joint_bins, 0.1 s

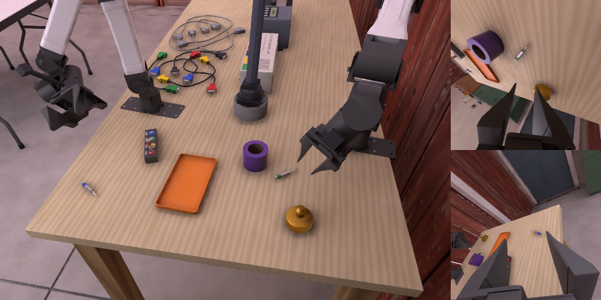R joints -59 3 141 59 18 94, 311 -377 127, 76 59 -28, 45 -78 -44, 75. L joints 9 -29 141 42 64 -1, 251 196 77, 33 -49 -81, 35 86 -38, 36. Camera 759 202 585, -68 -26 -69, -32 95 -4

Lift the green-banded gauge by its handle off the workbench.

128 128 128 128 128 128 255 141 126 128 128 134 115 123
